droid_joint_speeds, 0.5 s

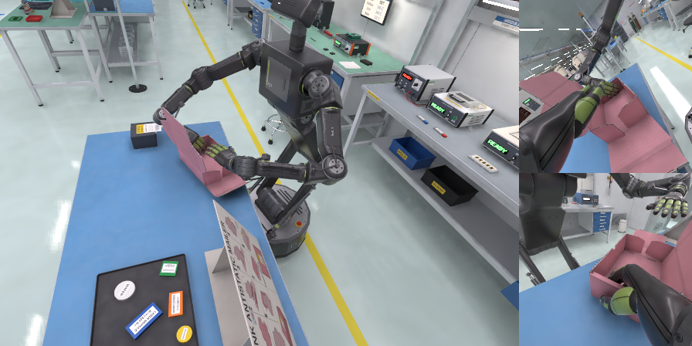R joints 60 28 -77 56 116 -95 -74, 409 -151 33, -52 -7 -85, -29 95 9, 6, tips 14 47 123, 21 69 125, 4 67 124, -12 64 121, -29 67 109. L joints 37 51 -43 97 112 -65 -67, 429 150 120, 1 -37 -93, -2 93 -37, 30, tips 55 -104 74, 27 -143 97, 4 -154 102, -18 -145 98, -40 -123 85. Torso joints 449. Base. Camera 810 882 855, -45 -59 -67, -84 54 8

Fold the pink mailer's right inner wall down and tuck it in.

[-0.02, -0.04, -0.01, -0.09, -0.02, -0.01, -0.07, 1.00, 0.000, 0.000, 0.000, 0.000, 0.000, 0.000, 0.000, 0.000, 0.000, 0.000, 0.000, 0.000, 0.000, 0.000, 0.000, 0.00, -0.01, 0.00, 0.00, -0.01, 0.00, 0.01, 0.69, 0.000, 0.000, 0.000, 0.000, 0.000, 0.000, 0.000, 0.000, 0.000, 0.000, 0.000, 0.000, 0.000, 0.000, 0.000, 0.000, 0.000, 0.000, 0.000]
